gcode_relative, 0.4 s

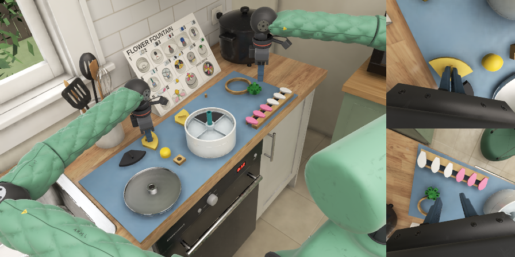R 762 -259 158, 0 0 -100, -82 57 0, 43. L 786 206 36, 0 0 -100, -99 15 -1, 5. Camera -57 337 799, 70 -26 -67, -42 -90 -10

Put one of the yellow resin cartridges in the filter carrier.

T2 G91 G1 X-1.4 Y-4.5 Z31.0 A0.0 B0.0 C0.0 S0.0
